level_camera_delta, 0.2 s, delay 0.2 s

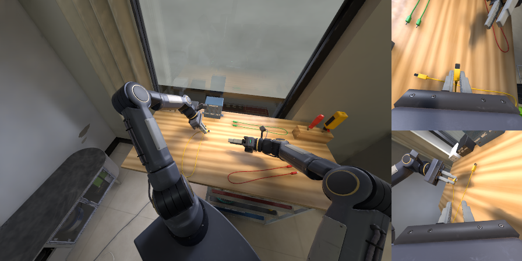R 197 575 435, -84 34 43, 50 80 33, 24. L 57 604 539, 56 81 -17, -11 -13 -99, 14. Base. Camera 702, 0 75 67, 100 0 0

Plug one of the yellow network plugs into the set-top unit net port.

R531488485557476471500 L435512566496444521486 B500500500
